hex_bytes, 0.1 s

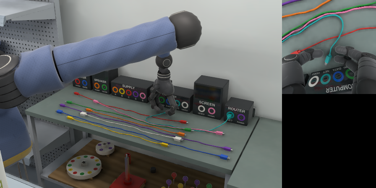R 95 803 1507, 0 100 1, -67 0 74, 31, tips 0 -28 158, 15 26 160, -15 26 160. Base. Camera 824, -1 42 91, 100 2 0

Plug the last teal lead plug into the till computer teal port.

7D67F982F8038047E7CB0800800800800800800800800800800800800
